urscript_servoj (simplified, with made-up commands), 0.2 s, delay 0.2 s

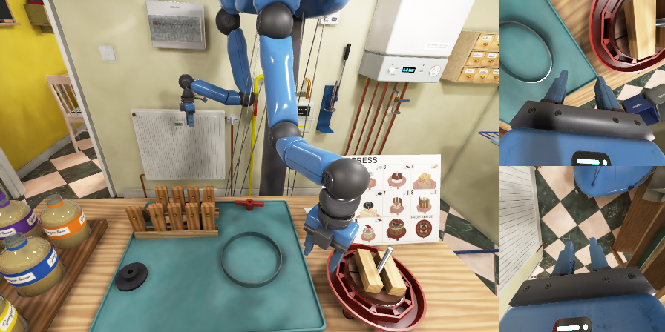R joints 14 -21 133 0 -111 -14, 285 -267 119, 0 0 -100, 0 100 0, 30. L joints 77 31 78 -1 -109 -53, 195 729 162, -2 -1 -100, -42 91 0, 52. Torso joints 749. Base. Camera 507 968 617, -37 -76 -53, -91 41 5
right: servoj([0.2451, -0.3751, 2.3186, -0.0013, -1.9437, -0.2451])
right: rq_move(174)
left: servoj([1.3445, 0.5340, 1.3592, -0.0180, -1.9079, -0.9173])
left: rq_move(115)
set_torso([0.749])
set_base([0.000, 0.000, 0.0000])

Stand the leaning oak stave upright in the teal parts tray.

right: servoj([0.2464, -0.3749, 2.3181, -0.0004, -1.9437, -0.2461])
left: servoj([1.1180, 0.4340, 1.4924, -0.0429, -1.9377, -1.3241])
set_base([0.000, 0.000, -0.0001])
